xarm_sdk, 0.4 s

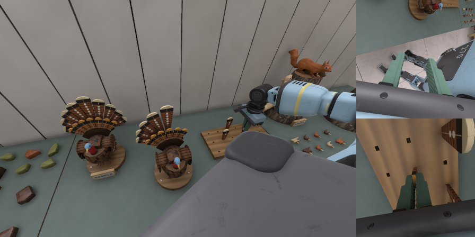R 301 -634 76, 0 0 -100, 91 -41 0, 5. L 329 257 410, 0 -70 -71, -72 -49 48, 37. Base. Head -40 42. Camera 146 -54 581, 57 -48 -66, -64 -77 0
right.set_servo_cartesian([301.1, -634.0, 76.2, 180.0, -0.1, 65.6])
right.set_gripper_position(36)
left.set_servo_cartesian([328.7, 256.8, 410.1, 145.7, -30.7, -36.5])
left.set_gripper_position(289)
base.move(0.0, 0.0, 0.0)
head.move(-40.0, 41.5)

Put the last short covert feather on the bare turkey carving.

right.set_servo_cartesian([301.3, -610.4, 110.6, 179.9, -3.6, 65.4])
right.set_gripper_position(0)
left.set_servo_cartesian([328.6, 256.9, 410.1, 145.7, -30.7, -36.5])
base.move(0.0, 0.1, 0.0)
